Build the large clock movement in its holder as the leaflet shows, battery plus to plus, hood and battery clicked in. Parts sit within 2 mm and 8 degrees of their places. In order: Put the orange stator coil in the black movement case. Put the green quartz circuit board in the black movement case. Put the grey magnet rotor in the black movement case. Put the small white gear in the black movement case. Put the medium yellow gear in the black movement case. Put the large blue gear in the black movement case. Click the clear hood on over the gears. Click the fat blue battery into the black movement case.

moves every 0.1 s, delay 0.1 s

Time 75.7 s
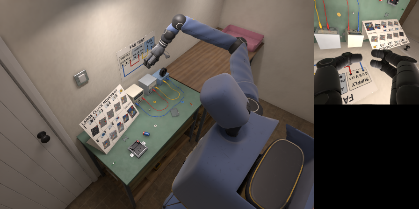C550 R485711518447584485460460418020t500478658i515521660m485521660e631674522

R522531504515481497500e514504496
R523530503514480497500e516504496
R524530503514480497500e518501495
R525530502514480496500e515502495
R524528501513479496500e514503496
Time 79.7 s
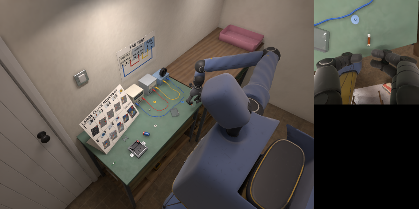C550 R575794506500600500587500550020t500478658i515521660m485521660e678680502

R502499498500499500500
hold
hold
hold
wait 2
R499499500
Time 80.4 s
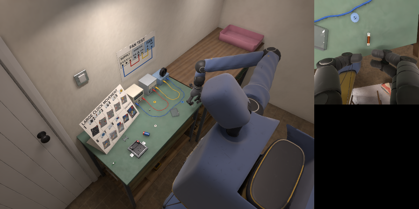C550 R575794506500600499586500551020t500478658i515521660m485521660e679680502

hold
hold
hold
R499502501
R498506505501499500500
R496509508
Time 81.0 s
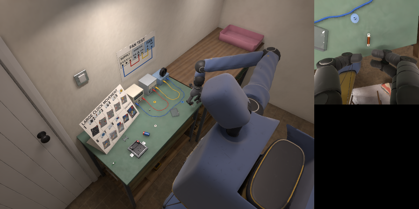C550 R575796507500600500586500551020t500478658i515521660m485521660e677680502

R495511509
R495512510
R495513510501499500500
R496514509
R498514506
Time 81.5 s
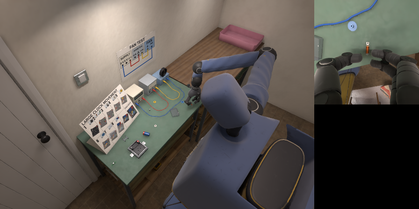C550 R572802512500600500585500552020t500478658i515521660m485521660e674682505

R499510503
R499506499
R500504498
R500504499
R500505499
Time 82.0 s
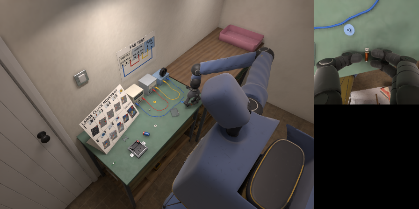C550 R572809514500600501585499552020t500478658i515521660m485521660e671683506

R500505499
R500503499
Rt500500501
hold
Rm500500501
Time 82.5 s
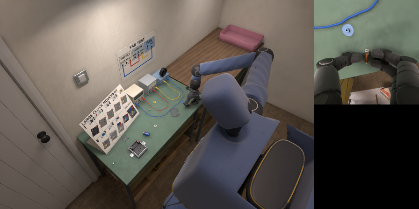C550 R571810514500600501585500552020t500478658i515520660m485520660e671684506

Ri500500501
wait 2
R500498499
R500495499t500504501i500496501m500496501
R500495498t500505500i500495500m500495500
R500496498t500505500i500494500m500495500
Rt500504500i500494500m500494500
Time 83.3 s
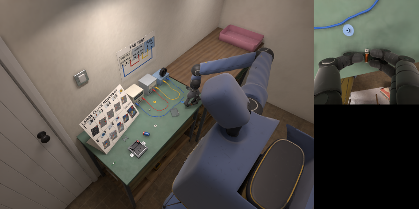C550 R571809514500600501585500552013t500482659i515517660m485517660e672683506

Rt500503500i500495500m500495500
Rt500503500i500494500m500495500
Rt500504500i500494500m500494500
Rt500500499i500499499m500499499
Rt500501498i500499498m500499498
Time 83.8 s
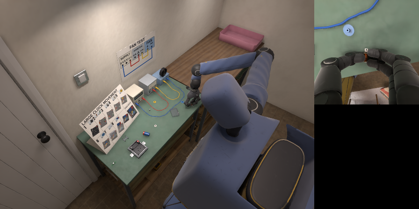C550 R571809514500600501585500552004t500485660i515510661m485511661e672683506

hold
Rt500504498i500498499m500498499
Rt500503499m500498500
hold
hold
